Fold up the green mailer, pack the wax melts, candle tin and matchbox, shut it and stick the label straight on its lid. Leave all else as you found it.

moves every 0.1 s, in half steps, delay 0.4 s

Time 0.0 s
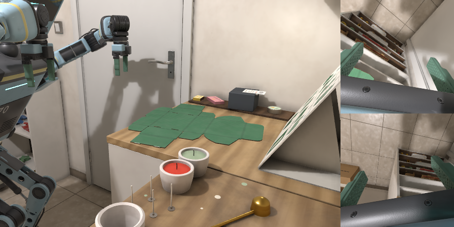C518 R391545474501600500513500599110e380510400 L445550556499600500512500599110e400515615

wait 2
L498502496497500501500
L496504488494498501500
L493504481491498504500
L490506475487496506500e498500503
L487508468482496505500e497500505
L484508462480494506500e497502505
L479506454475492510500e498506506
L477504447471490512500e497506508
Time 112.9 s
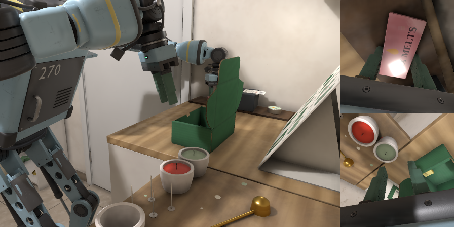C518 R501541404528596498457514589036e436506348 L556582555500600500596500527047e483519576

L464426449471490493500
L479452418480480494500
L497478392491472499500
L510494376497470501500e541498446
L514494376500470500500e541496439
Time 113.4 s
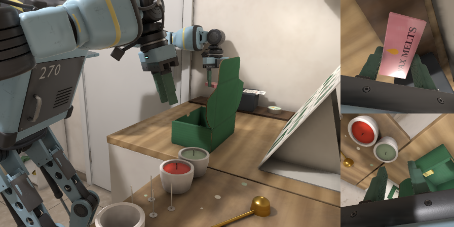C518 R501541404528596499457514589036e436506348 L553563552503600493596499528047e479512583

L510492379500468500500e542496430
L508492382500468500500e538498425
L505494383500470500500e535496423
L496498386502472501500
L478498396501474503500
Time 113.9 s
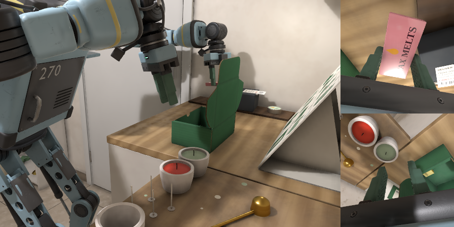C518 R501541404528596498457514589036e436506348 L553556521509599486585500553047e484511576

L459498408502478504500
L447502419504482505500
L443502426504484505500
L440502427505486508500e507496455
L442502428505486508500e508494450
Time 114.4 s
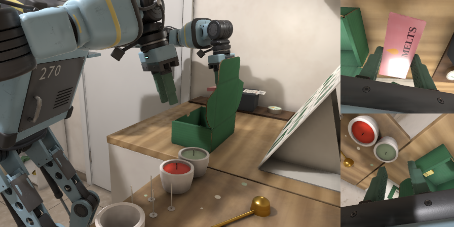C518 R501541404528596498457514589036e436506348 L551555492511599489568500573047e493510556

L449502435504486505500
L457504449504488505500
L476500471
hold
hold
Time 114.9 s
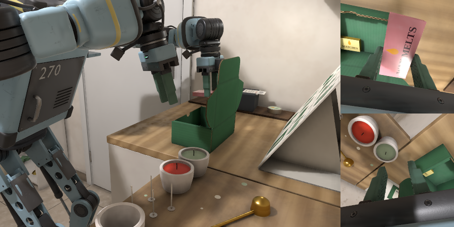C518 R501541404528596498457514589036e436506348 L535555472507600495557500582047e496510543

hold
L516516489
L534534476
L536554466
L529562462500500500500
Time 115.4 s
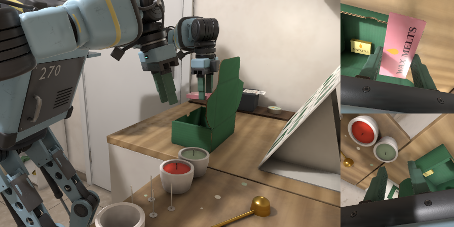C518 R501541404528596498457514589036e436506348 L531555466506600496554500584047e496511537

L515572472
L507574485
L504568498e495528492
L501556498e496520495
L500542500
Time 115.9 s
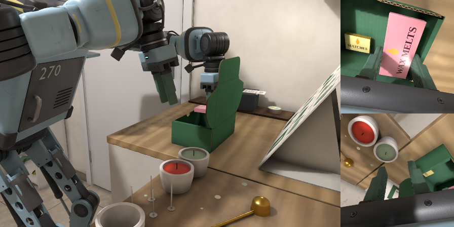C518 R501541404528596498457514589036e436506348 L538567459505600497554500584047e496515528

L498530499500500500510
L500516500500500500508
hold
hold
hold
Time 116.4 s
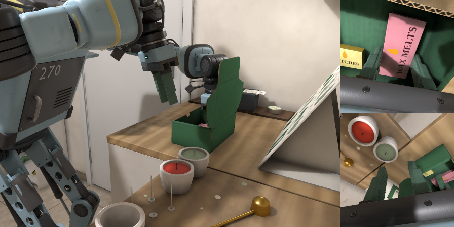C518 R501541404528596498457514589036e436506348 L539583458505600497554500584050e494522525

hold
L502470501
L502438501
L499416502
L492412509
L479414537498498499500e508460555
L463426569499496497507
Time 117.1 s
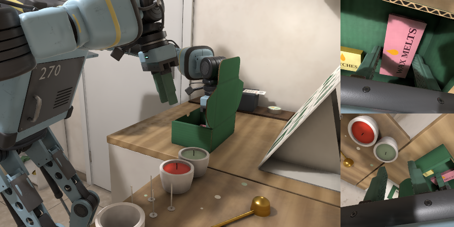C518 R501541404528596499457514589036e436506348 L539582458505600497554500584055e494522525

L450452598499494497500
L443474613498492496506
L440486618498490496500
L438486617498490496505e459496628
L439486615498492496500e448490623
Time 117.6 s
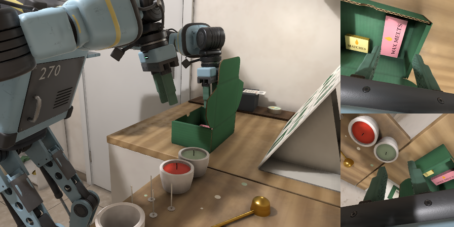C518 R501541404528596499457514589036e436506347 L535560466507600496552500585061e496513536

L439486615497492498505
L438486617498490499500
L440490614499490497503
L450490594499492497500
L461492570498494499500
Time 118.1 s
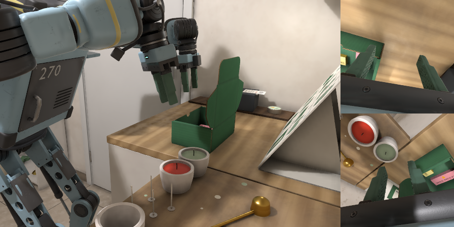C518 R501541404528596499457514589036e436506348 L519554496513599494546499589072e487512571

L478496538
hold
hold
hold
hold
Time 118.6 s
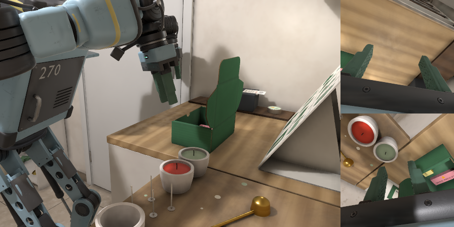C518 R501541404528596499457514589036e436506348 L505550522516598493539500592080e467509596

B499502493
B499505482
B499509469
B499512457
B499516446
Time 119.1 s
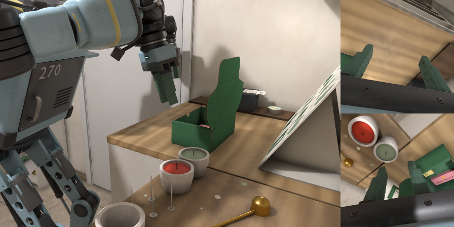C518 R501541404528596498457514589036e436506348 L504550524516598493538500592080e466509597

B499518438
B498520431
B498521426
B498522423
B499521423
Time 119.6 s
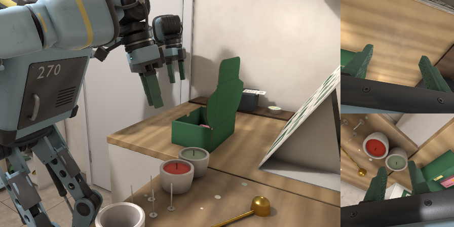C518 R492541395528596495469514594036e420506347 L510550513515599491550500587080e481509591

L502500501 B499521425
B499520430
B499518437
B499515446
B498512456
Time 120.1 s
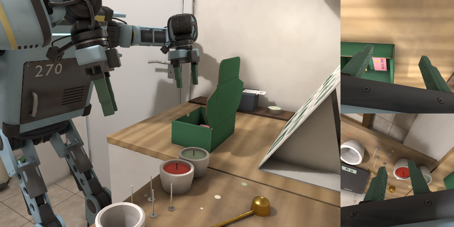C518 R468541380525596488496514599036e386506353 L518550488512599488571500570080e512509571

B499509467
B499506479
hold
hold
hold
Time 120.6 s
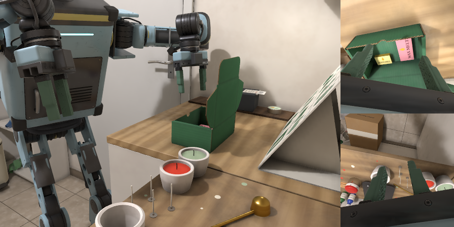C518 R447541372522596482518514597036e361506364 L520550467509599485585500553080e532509549

hold
hold
L505500503
L525500516500494500500
L551498535500488500504
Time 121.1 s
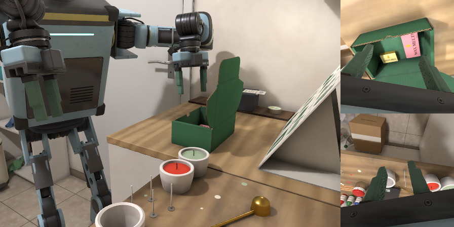C518 R443541371521596482521514597036e358506367 L520550464508598485587500549080e535509545

L579498555500484500500
L599498568500480500500
L607498570500478500500
L609498571500478500503
L611500568500480500500
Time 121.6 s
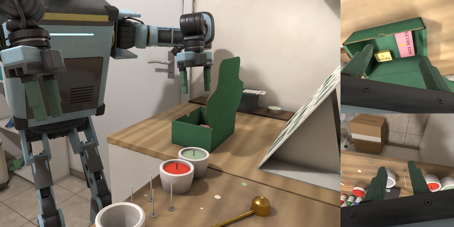C518 R444541371521596482521514597036e358506367 L525550467509599485585500553084e534508550

L611502563500480500500
L612504559498482499500
L612508552499486497500
L612510547501488498500
L613514543501488498500
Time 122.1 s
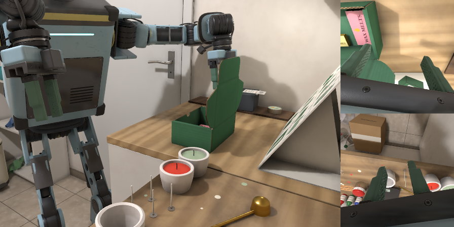C518 R444541371521596482521514597036e357506367 L553550486511599487573501568087e527505566

L614516541501488498500
L612514540501488498500e523506453
L607512537500490500500
L600510533499490497500
L586512528499492497500
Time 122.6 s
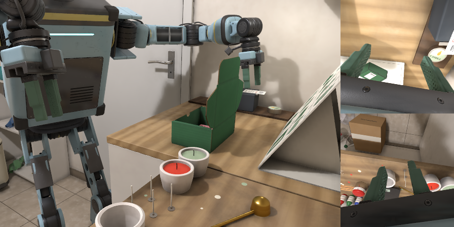C518 R444541371521596482521514597036e357506367 L583552500513599489563501577087e527506565

L575508524499492497500
L553506517501494498500
L526504504
L507500497
hold
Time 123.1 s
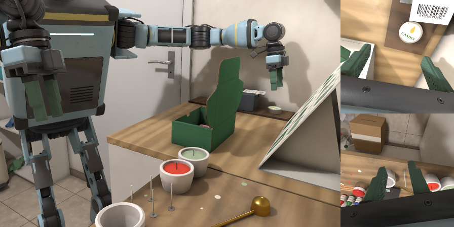C518 R444541371521596482521514597036e357506367 L610555511514599490556501583087e534508550

hold
hold
hold
hold
L499500497
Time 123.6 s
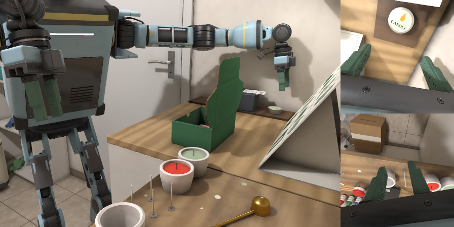C518 R444541371521596482521514597036e357506367 L617556513514598490554501584087e536508541

hold
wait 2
L489522507502500504497
L477546514505500508493
L472566518506500509494
L472574518506500509494
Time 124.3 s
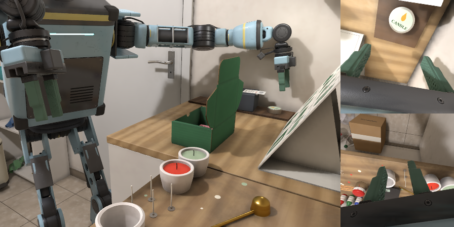C518 R444541371521596482521514597036e357506367 L617556513515598490554500584087e536508541

L482572510503500507500
L492564505501500503497
L500552500
L500538500
L500520500
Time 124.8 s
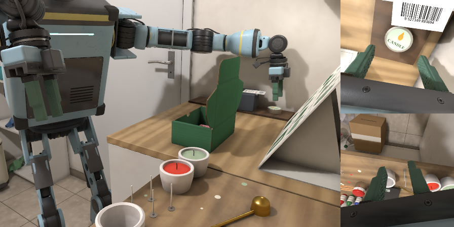C518 R444541371521596482521514597036e357506367 L612569516509599495554500584074e534512545

hold
hold
L500500500500500500493
L500500500
L500500500500500500493
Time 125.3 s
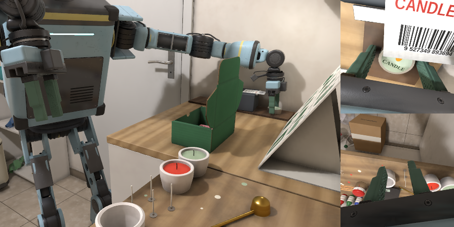C518 R444541371521596482521514597036e357506367 L611581517508600495554500584071e534517544

hold
L500500500500500500493
hold
L500500500500500500493
L500500500500500500504
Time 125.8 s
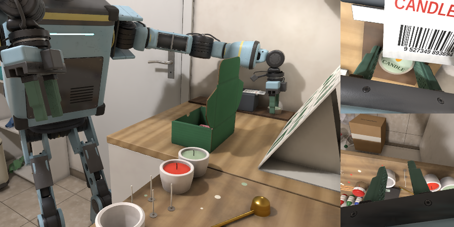C518 R444541371521596482521514597036e357506367 L611581517508600495554500584057e534517544

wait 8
L499470502e502482508
L500440500e501470513
L499418497498500499500
L493410493498500496500
L477410481495500492500
L455422469493500489500
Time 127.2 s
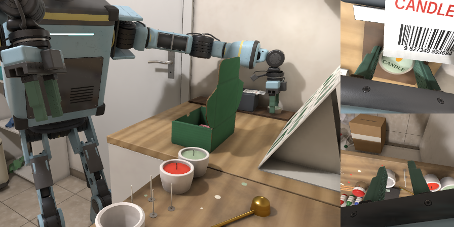C518 R444541371521596482521514597036e357506367 L611579517508600495554500584056e534516545

L427446458
L404474453
L391490448
L387492447499500502500
L385492446
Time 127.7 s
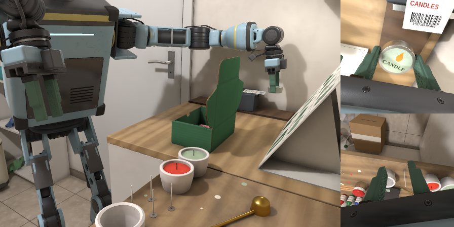C518 R444541371521596482521514597036e358506367 L606557513514599492554499584056e532508555

L386492444
L393496442
L399498439502500504500
L407502434501500506500
L416506430501500506500e523510453
